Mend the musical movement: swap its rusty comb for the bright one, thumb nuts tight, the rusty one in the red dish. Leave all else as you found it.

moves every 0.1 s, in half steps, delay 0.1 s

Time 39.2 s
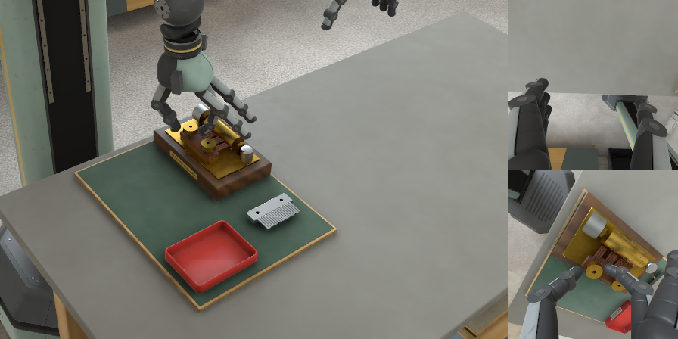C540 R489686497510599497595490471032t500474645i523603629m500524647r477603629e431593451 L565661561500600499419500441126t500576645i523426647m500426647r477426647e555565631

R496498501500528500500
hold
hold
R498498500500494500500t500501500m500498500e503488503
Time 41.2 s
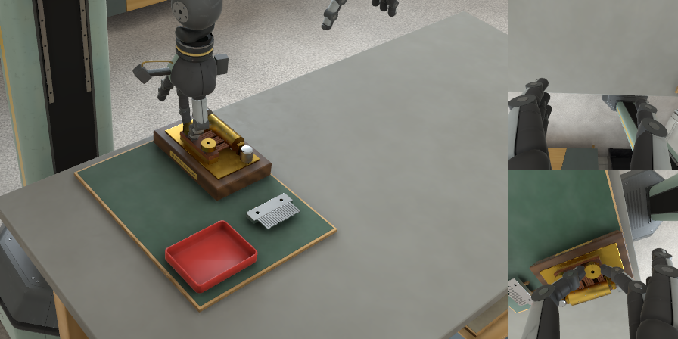C540 R490686497499600502451498587019t500480644i523589640m500516646r477589640e437573461 L565661561500600499419500441126t500576645i523426647m500426647r477426647e555565631

R498496500500384498500i500499500m500487495r500499500
R498496500500382498500t500510497i500499500r500499500
R498496500501382498500i500498501r500498501e509470527
R498496500501382498500i500496502r500496502
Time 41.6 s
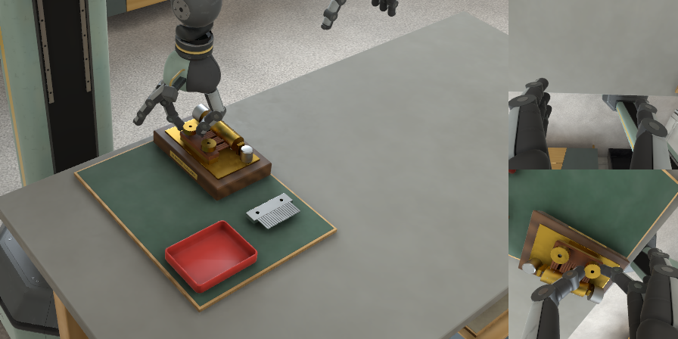C540 R489686497499600500402499519019t500480645i523585642m500516646r477585642e440567466 L565661561500600499419500441126t500576645i523426647m500426647r477426647e555565631

R498496500501382498500
R498496500500384500500e511474528
R499496502500384500500i500497501r500497501
R499496502501384498500e510472532
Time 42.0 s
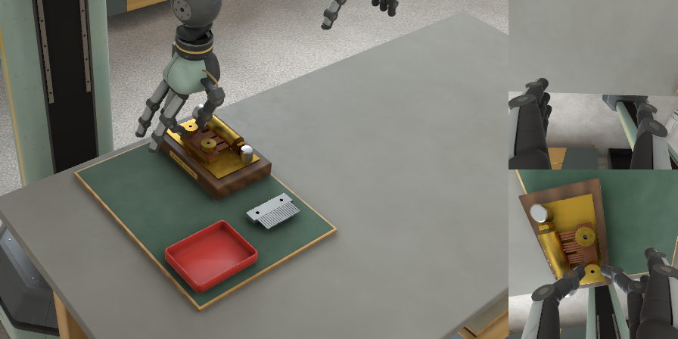C540 R490686497499600499423499436019t500480645i523582644m500516646r477582644e442560472 L565661561500600499419500441126t500576645i523426647m500426647r477426647e555566631

R499496502501384498500
R499496502500382500500i500498501r500498501e499506494
R499496502498382500500e494520477
R496498501495384497500
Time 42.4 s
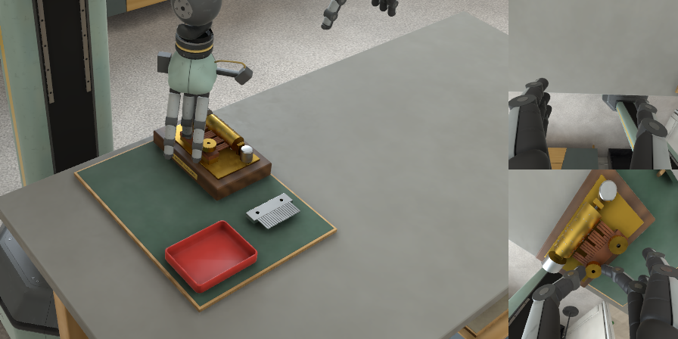C540 R490686497500600498501498400019t500481645i523579645m500518647r477579645e443557476 L565662561500600499419500441126t500576645i523426647m500426647r477426647e555566631

R497496503490392494500
R497496503493430496500
hold
hold
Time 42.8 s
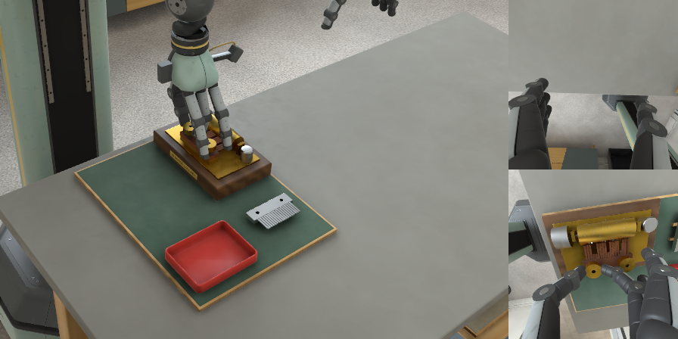C540 R490686497504600494560493420019t500481644i523578645m500518647r477578645e444555478 L565661561500600499419500441126t500576645i523426647m500426647r477426647e555566631

hold
R498498500500500500500
hold
R498496500500504500500t500504499m500492498
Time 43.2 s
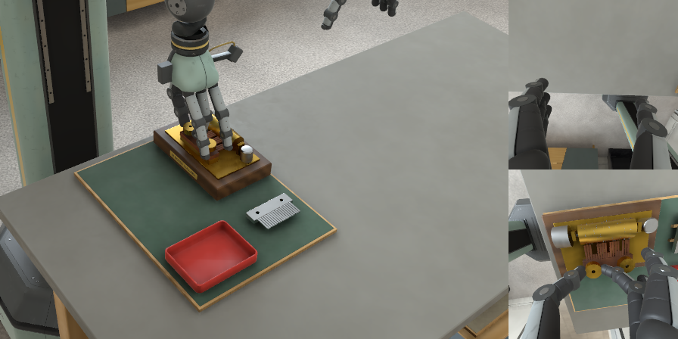C540 R490686497504600494560493420018t500481644i523578645m500518647r477578645e443555478 L565661561500600499419500441126t500576645i523426647m500426647r477426647e555566631

R498498500500510500500t500500501m500499500
R498498500502514500500t500499500m500501500
R498498500502518501500
R498498500505544503500t500499499m500501499
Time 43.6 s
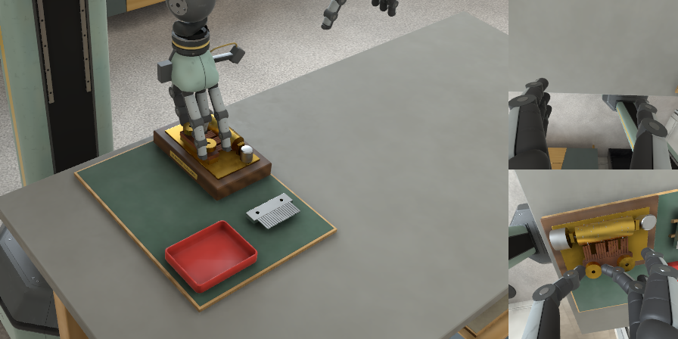C540 R490685497503600495553494416021t500480645i523578645m500519647r477578645e443555478 L565661561500600499419500441126t500576645i523426647m500426647r477426647e555566631

R498498499507582502500t500499499
R496500499507608502500t500495500i500502499m500505500r500502499
R496500499504616501500t500494500i500513493m500506500r500513493e492530469
R496500501500616500500i500516491r500519489
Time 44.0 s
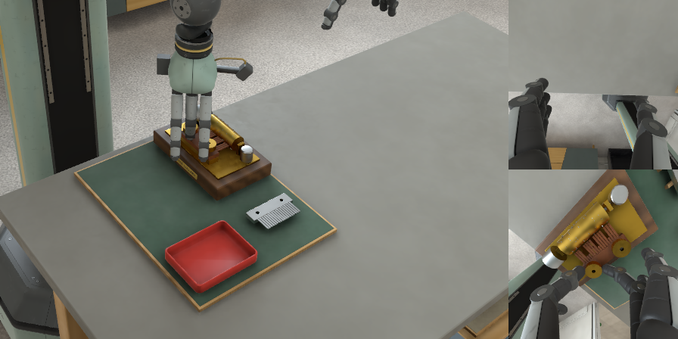C540 R490685497500600499493499400026t500478645i523578645m500522647r477578645e441560472 L565661561500600499419500441126t500576645i523426647m500426647r477426647e555566631

R498498500498618500500t500498500i500516490m500501499r500519488
R498498500500616500500i500513491m500499500r500512491
R498498500500618500500i500510492m500499500r500507494e495528479
R496500501498618500500r500505496
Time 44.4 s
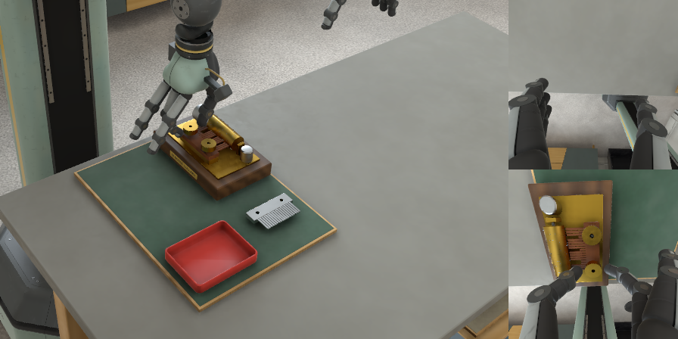C540 R490685497500600500419500442032t500474645i523598634m500524647r477598633e439566466 L565661561500600499419500441126t500576645i523426647m500426647r477426647e555566631

R496500501498616500500i500503497
R498498500500616500500i500504496
R498498500500616500500i500504496e494528485
R496500501499618502500
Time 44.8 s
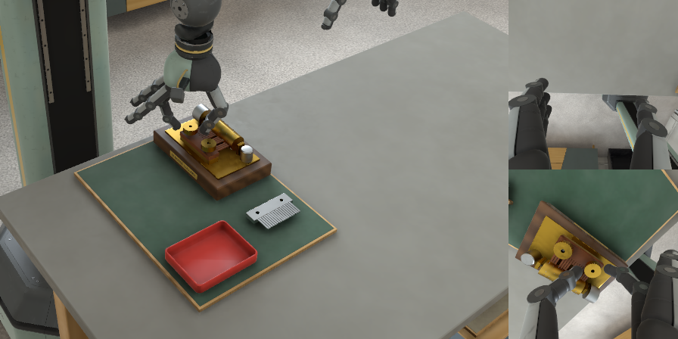C540 R490685497500600500403500526032t500474645i523599632m500524647r477602629e438573461 L565661561500600499419500441126t500576645i523426647m500426647r477426647e555565631

R496500501499616502500
R498498500502616501500
R498498499507618502500e484532479
R497500497507616504500i500504496
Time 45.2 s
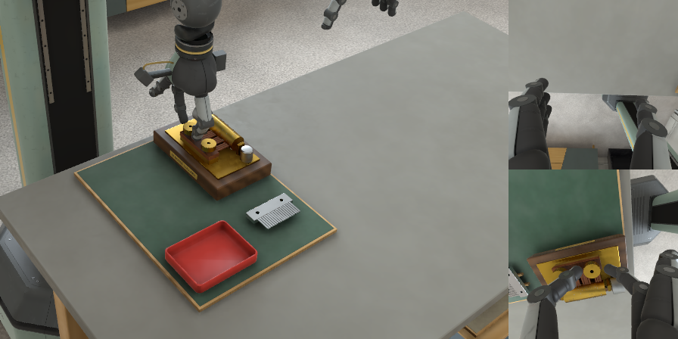C540 R490685497499600502459497591032t500474645i523598633m500524647r477602629e436580458 L565661561500600499419500441126t500576645i523426647m500426647r477426647e555566631

R498500499507616502500
R496500501504616499500e481530482
R496498501502618500500
R496498501502618500500i500504496
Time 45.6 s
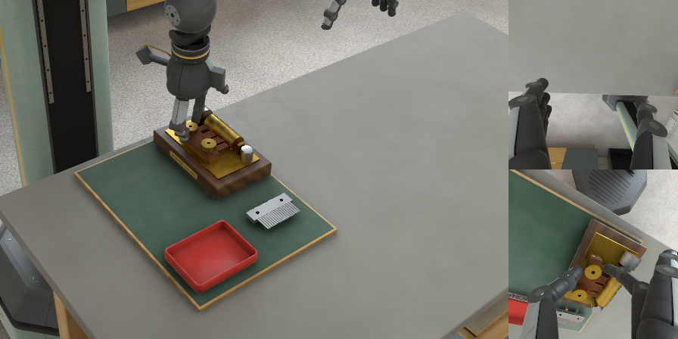C540 R490685497503600506544493590032t500474645i523598633m500524647r477602629e431586453 L565661561500600499419500441126t500576645i523426647m500426647r477426647e555566631

R496500501501616498500
R496500501501618498500e497520497
R497500503500616498500i500506494
R497498503498616499500
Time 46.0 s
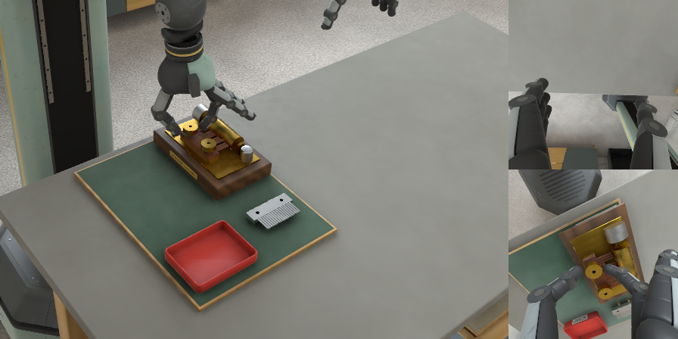C540 R490685497509600502597491523032t500474645i523598633m500524647r477602629e429592451 L565661561500600499419500441126t500576645i523426647m500426647r477426647e555565631

R497498503498614499500e519490512
R499498502500592498500i500504496e520478515
R498498500500546500500
hold
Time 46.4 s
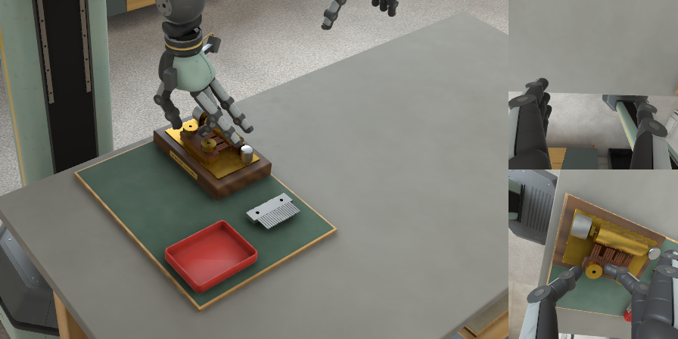C540 R490686497509599495588489453032t500474645i523599632m500524647r477602629e432591453 L565661561500600499419500441126t500576645i523426647m500426647r477426647e555566631

hold
R498498499500494500500m500499500e500494500
R498498500500488500500t500504500i500504496m500495500e500482502
R499498502500482500500e504472507
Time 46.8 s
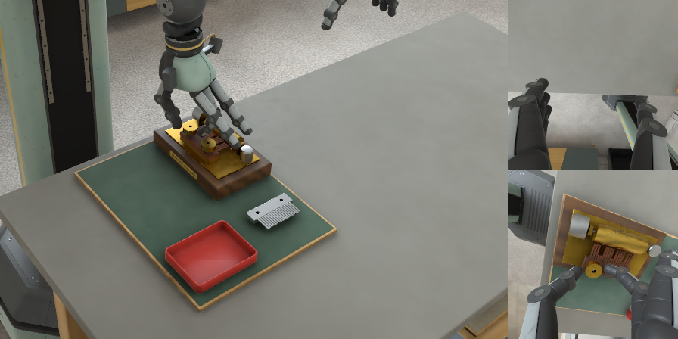C540 R490685497509599495588490454031t500474645i523598633m500524647r477602629e433590453 L565661561500600499419500441126t500576645i523426647m500426647r477426647e555566631

R496500501500472500500t500504500m500495500
R496498499502438500500t500504500m500495500
R498498499502404500500t500504500e484484494
R498498499500386500500t500499500m500498499
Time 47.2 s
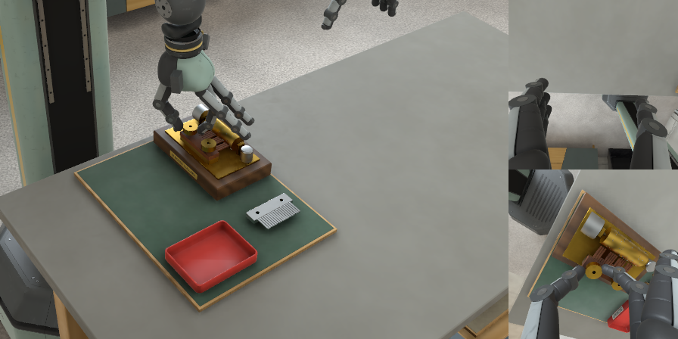C540 R490685497510600499599490488022t500479645i523598633m500519647r477602629e432586453 L565661561500600499419500441126t500576645i523426647m500426647r477426647e555566631

R498498500500382502500t500502499i500503497m500493497
R498498500500382502500t500506498i500501500m500488495r500496503e504476509
R498498499499384502500t500509497i500497502m500485494r500493506e511480512
R498498500498384500500i500495504m500486495
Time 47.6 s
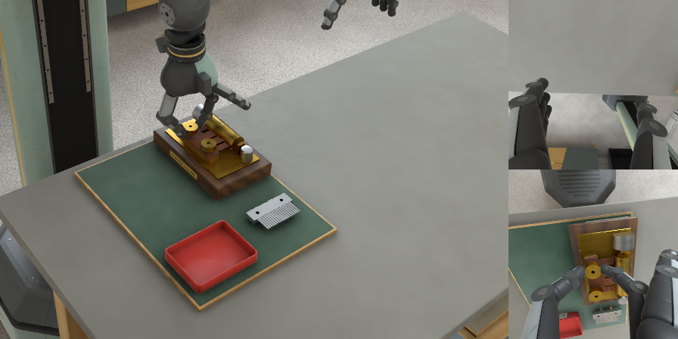C540 R490685497506600506572492569019t500480644i523598633m500517646r477600631e431581454 L565661561500600499419500441126t500576645i523426647m500426647r477426647e555566631

R498498500500384500500i500494505r500494505
R498496500498384499500i500493505r500494505
R498496500494382500500r500493505e529464532
R499498502491382498500
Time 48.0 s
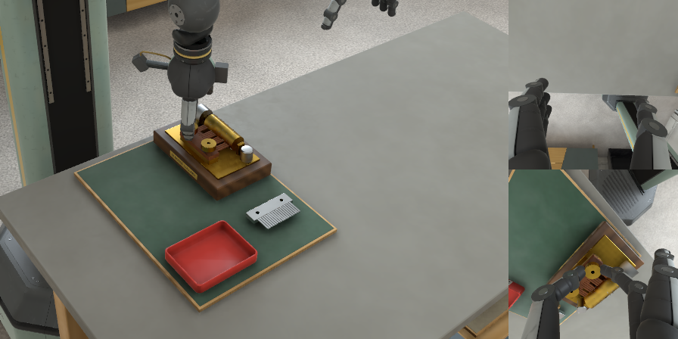C540 R490685497500600506493494600018t500480644i523591639m500516646r477593637e434578457 L565661561500600499419500441126t500576645i523426647m500426647r477426647e555565631

R499496502493384496500i500496502
R498496500497384495500i500496502r500497502e511466526
R498498500499384496500i500496502
R498496500501384498500i500495503
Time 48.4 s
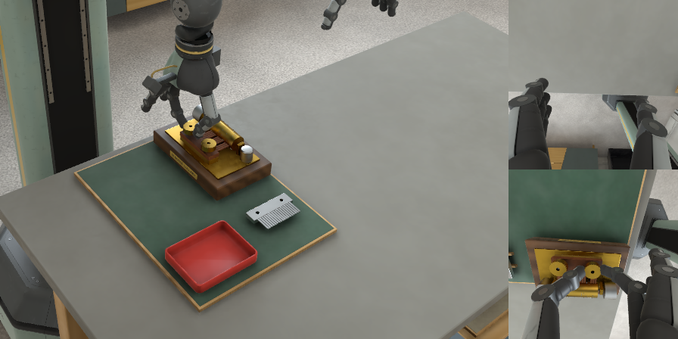C540 R490686497499600500419499558018t500480644i523586642m500516646r477589640e439570464 L565661561500600499419500441126t500576645i523426647m500426647r477426647e555566631

R498496500502384500500e511470526
R499498502500382500500
R499498502500384498500
R499496502501384498500
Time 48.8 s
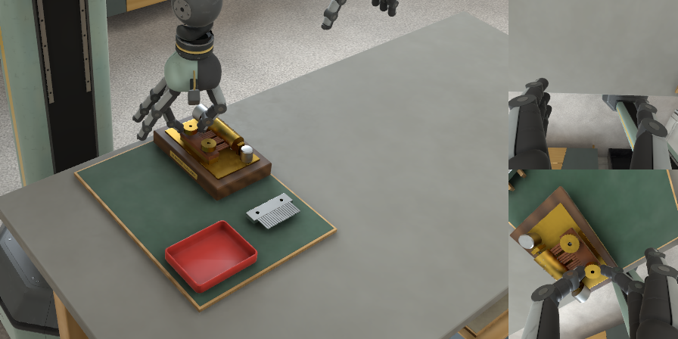C540 R490686497499600499403499475018t500480644i523582644m500516646r477587641e441563469 L565661561500600499419500441126t500576645i523426647m500426647r477426647e555565631

R499496502502382500500e510472531
R499498502502382500500
R499498502502384500500
R497496503500382498500e500500500
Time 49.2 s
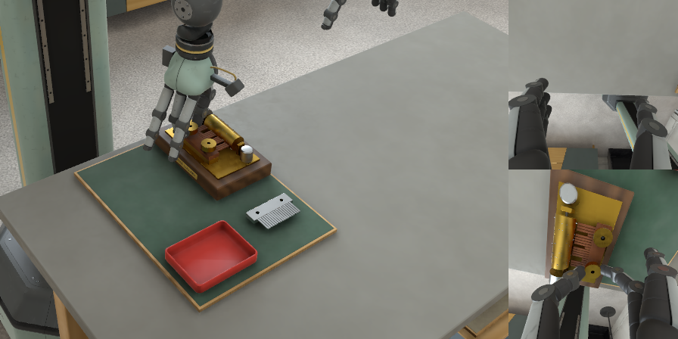C540 R490686497499600499457499410018t500480644i523581644m500516646r477587641e443557475 L565661561500600499419500441126t500576645i523426647m500426647r477426647e555565631

R497496503498382499500e496514483
R497498503495384497500
R497498503491390496500
R495498503493432498500
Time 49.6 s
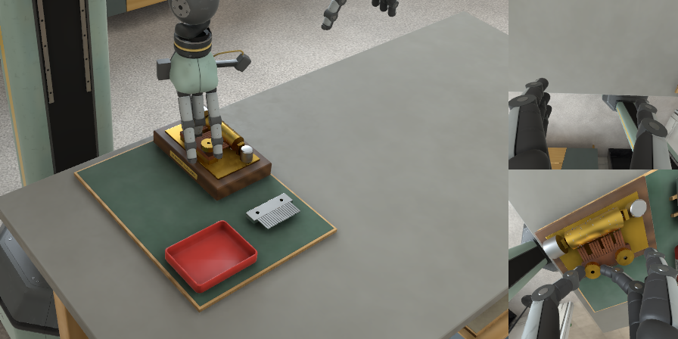C540 R490685497502600496543495410018t500480644i523581644m500516646r477587641e443557476 L565661561500600499419500441126t500576645i523426647m500426647r477426647e555565631

R497498503498476499500
hold
hold
R497498503502508500500t500506498m500490496
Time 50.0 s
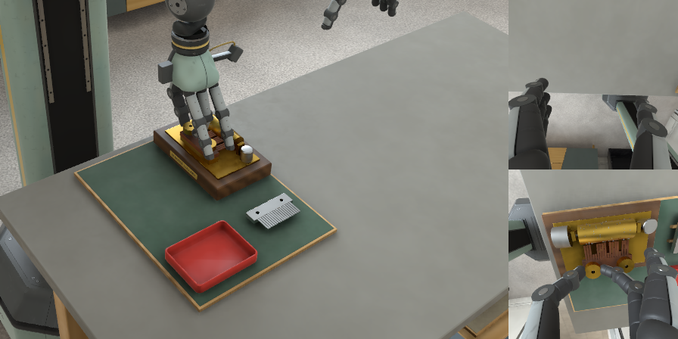C540 R490685497504600494560493420018t500481644i523581644m500517646r477587641e444555479 L565661561500600499419500441126t500576645i523426647m500426647r477426647e555565631

R497498503502514501500t500502499m500496499
R496498501502518501500t500499500m500501500
R498498500502528501500
R498498500505562503500t500498500
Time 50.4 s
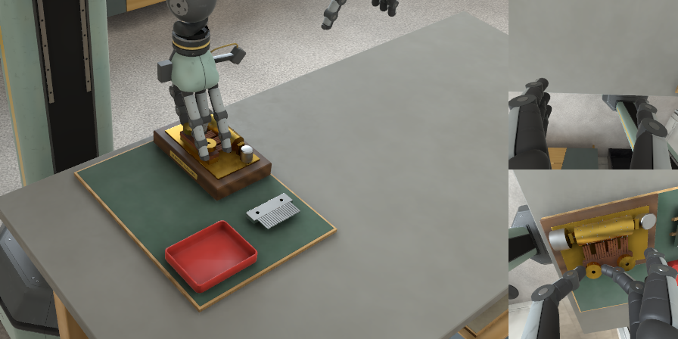C540 R490685497503600495551495414021t500480644i523581644m500519647r477587641e443555478 L565661561500600499419500441126t500576645i523426647m500426647r477426647e555565631

R498498499507596502500m500500499
R496500499504612501500t500496500m500502499
R496500499500616502500m500502499
R498498500498616500500t500498500e499526482
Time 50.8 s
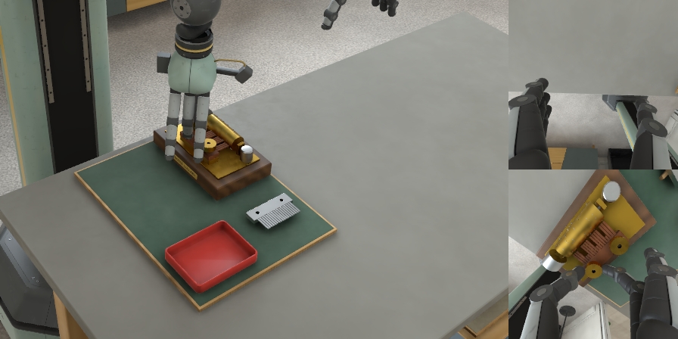C540 R490685497500600499483499401025t500478644i523581644m500520646r477587641e442561471 L565661561500600499419500441126t500576645i523426647m500426647r477426647e555565631

R498498500496616501500t500499500i500507496m500503500r500505497
R498500500497616503500t500499501i500512493m500502501r500508494
R498500500499616502500t500498501i500515490
R498500500499616502500i500513490r500508494
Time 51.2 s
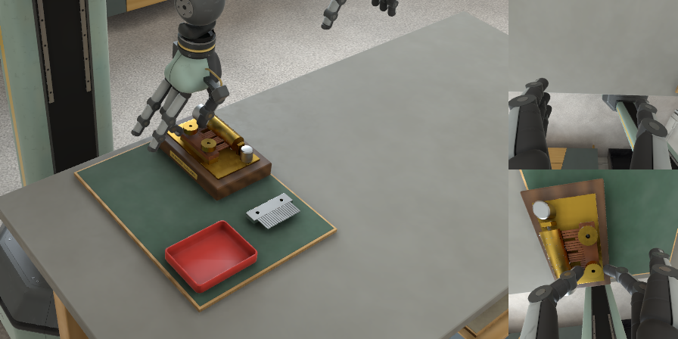C540 R490685497497600499413497450030t500476645i523589640m500523646r477592638e441567467 L565661561500600499419500441126t500576645i523426647m500426647r477426647e555565631

R498498500498616500500t500499500i500508493r500509493e496528483
R496498501499616502500i500508494r500507494
R496498501499616502500i500506495
R498500499499616502500i500507494r500502498
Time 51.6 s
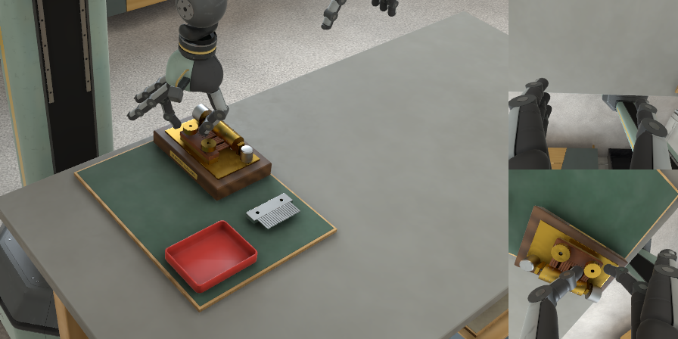C540 R490685497496600502406496534031t500475645i523598633m500524647r477601631e439573462 L565661561500600499419500441126t500576645i523426647m500426647r477426647e555565631

R498500499500616502500r500503497e487530481
R498500499502616501500i500502498
R496498501502616501500
R496498499502616501500r500504496
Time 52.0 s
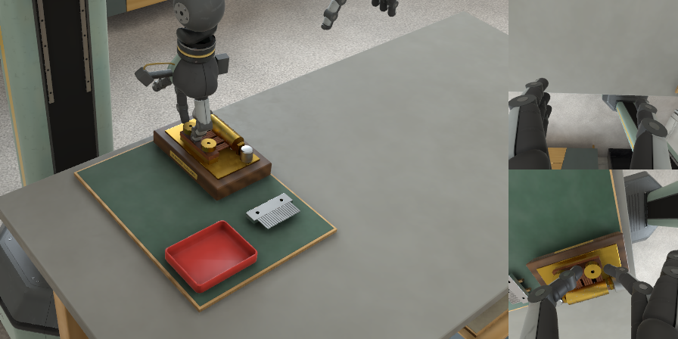C540 R490685497498600506466494594031t500475645i523602629m500524647r477600632e436580457 L565661561500600499419500441126t500576645i523426647m500426647r477426647e555566631

R496500501502616501500r500503497e480530480
R496500501500616500500
R496498501500616500500
R496498501500614500500r500503498e492524492
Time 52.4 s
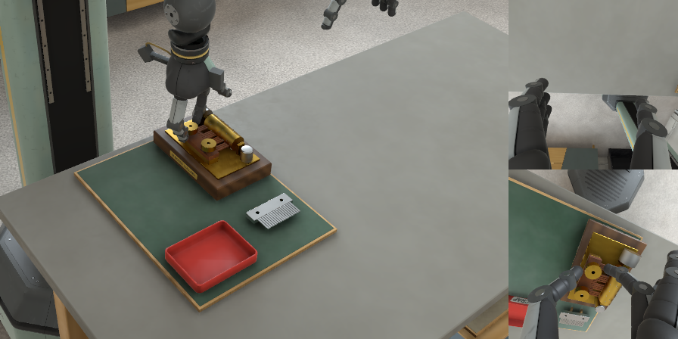C540 R490685497504600506550493586031t500475645i523602629m500524647r477599632e431587452 L565661561500600499419500441126t500576645i523426647m500426647r477426647e555565631

R496500501498616500500
R499500502498614500500r500504497e507500502
R499498502500606500500r500502498e510486508
R498498500500568500500
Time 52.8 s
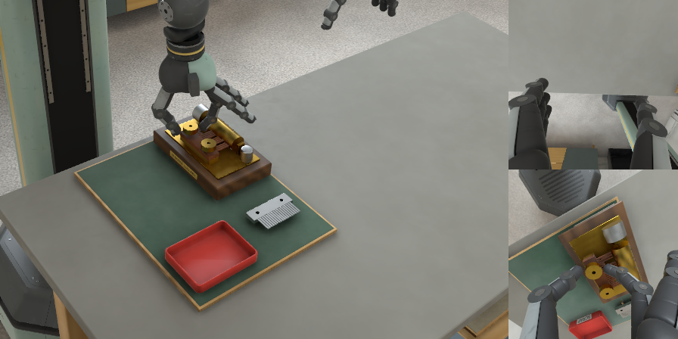C540 R490685497508600501598492518031t500475645i523602629m500524647r477603629e430591452 L565661561500600499419500441126t500576645i523426647m500426647r477426647e555566631

R496498501500526500500
Rr500502498
hold
Rt500501500m500498500r500502498
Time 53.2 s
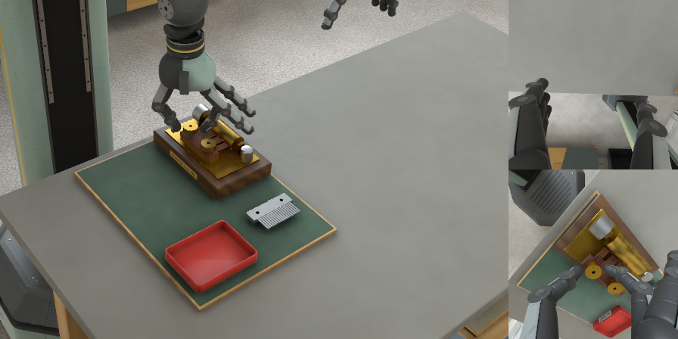C540 R490685497508600500600492498031t500475645i523602629m500524647r477600631e431590452 L565661561500600499419500441126t500576645i523426647m500426647r477426647e555566631

R498500500500494500500t500505500m500495500
R498500500500488500500m500495500
R496498501500482500500t500505500m500495500
R496498499500476500500t500505500m500496500
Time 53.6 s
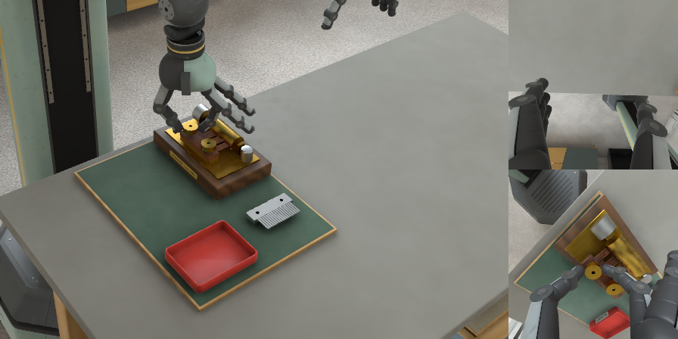C540 R490685497508600500600492504024t500478645i523602629m500520647r477600632e431590452 L565661561500600499419500441126t500576645i523426647m500426647r477426647e555566631

R498498499500442500500t500503499i500499501m500495498r500502498e498488500
R498498499500406500500t500505498i500495505m500489496r500499500
R498498500501388498500t500508497i500494505m500484494r500496503e499478504
R498498500501386498500i500494505m500486495r500494504
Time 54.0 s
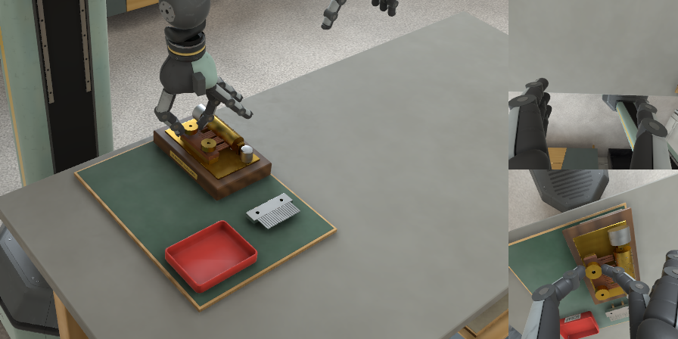C540 R490685497506600504585493553019t500481644i523600631m500518646r477597634e431587452 L565661561500600499419500441126t500576645i523426647m500426647r477426647e555566631

R498498500502384500500t500509497i500494505m500486495r500495503
R498498500502384500500i500494505r500497502e517474516
R498498500502382500500i500493505
R498498500500382498500
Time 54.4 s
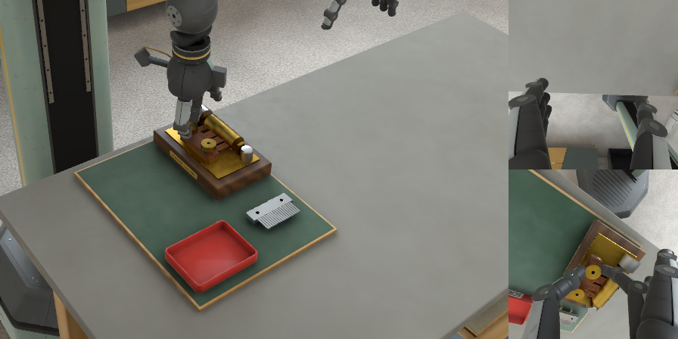C540 R490685497501600508514492599018t500481644i523594637m500517646r477587641e432582454 L565661561500600499419500441126t500576645i523426647m500426647r477426647e555565631

R499498502500384498500e526468528
R499498502502386500500i500496502r500502499
R499498502502384500500i500496503
R499498502502384500500i500495503e528466536
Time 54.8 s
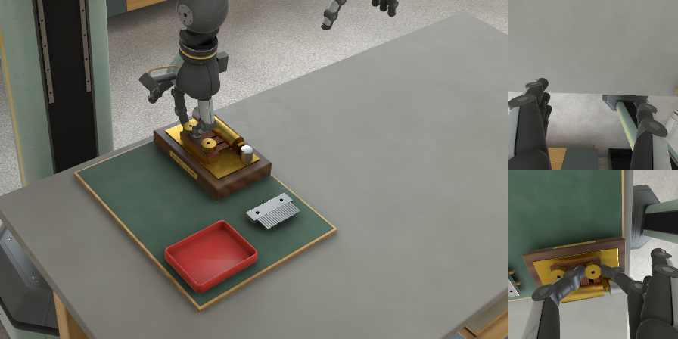C540 R490685497494600506433492574018t500481644i523588641m500516646r477587642e437575460 L565661561500600499419500441126t500576645i523426647m500426647r477426647e555566631

R499498502500384498500
R499498502500384498500i500500499
R497496503502384500500i500500499
R497496503502386500500i500499500e516466539
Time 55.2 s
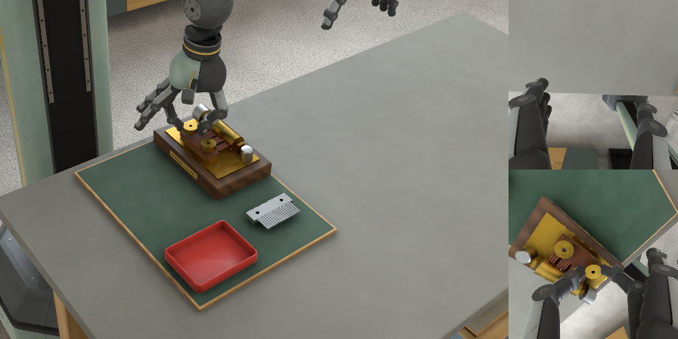C540 R490685497492600499400492496018t500481644i523584642m500517646r477588640e443568468 L565661561500600499419500441126t500576645i523426647m500426647r477426647e555565631

R497498503502384500500i500495502
R497496505500384500500i500494503
R497496503501384498500e504484516
R497496503501384498500
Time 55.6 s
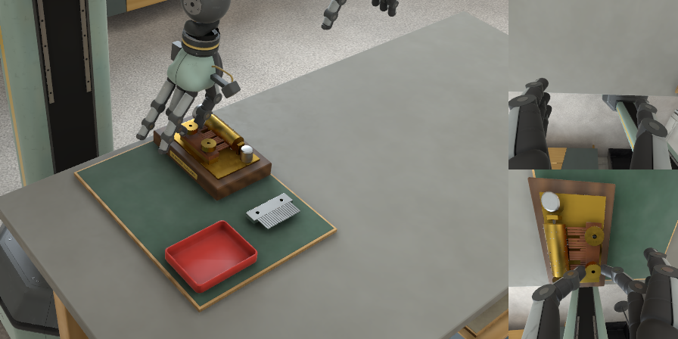C540 R490685497495600493438491422018t500481644i523580644m500517646r477588640e445561476 L565661561500600499419500441126t500576645i523426647m500426647r477426647e555566631

R496496501502382500500e495488505
R496496501500384500500e490496494
R496496501502384500500
R496494501502390500500
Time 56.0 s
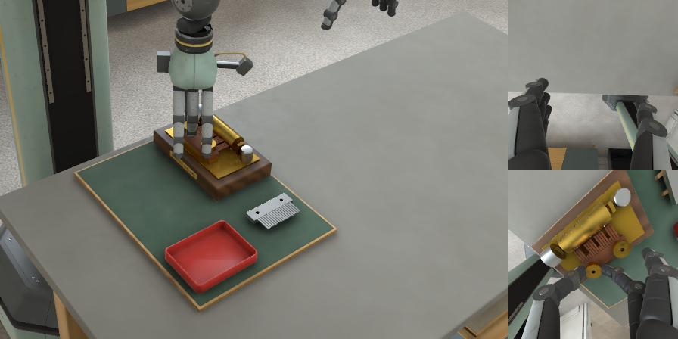C540 R490685497501600492521492403018t500481644i523578645m500517646r477588640e444558476 L565661561500600499419500441126t500576645i523426647m500426647r477426647e555566631

R496496501500428498500
hold
R498498500500496500500
hold
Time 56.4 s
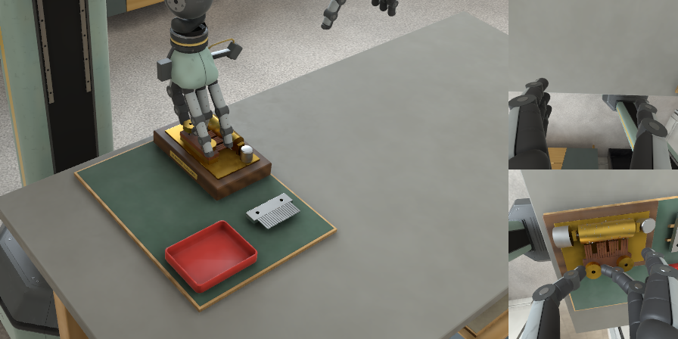C540 R490685497505600493560492420018t500481644i523578645m500517646r477588640e443555477 L565661561500600499419500441126t500576645i523426647m500426647r477426647e555566631

hold
R498488500
R498478500500502500500
R495476495500516500500
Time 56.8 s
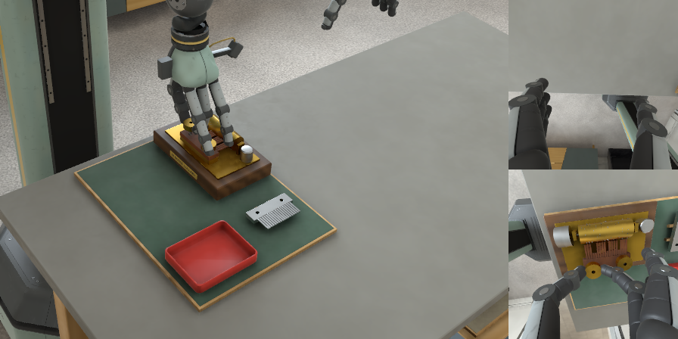C540 R490683497504600493560492420018t500481644i523578645m500517646r477588640e442555477 L565661561500600499419500441126t500576645i523426647m500426647r477426647e555566631

R491480488500534500500
R487486483502556500500
R486494479502576501500
R482498471502592501500e487516472
